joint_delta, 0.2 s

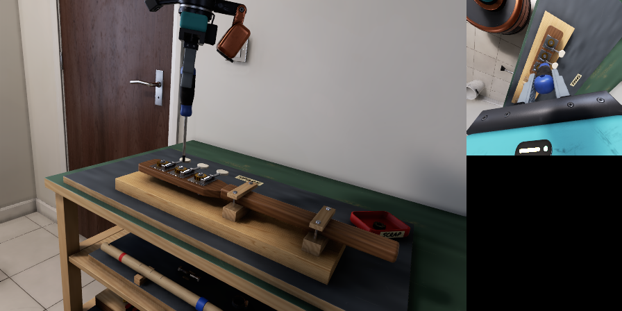R joints 22 -2 86 2 98 33, 585 -204 285, -4 5 -100, 82 57 0, 31. Camera 66 -582 335, 86 42 -30, 47 -88 11

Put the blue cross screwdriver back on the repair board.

R494498496457452583491
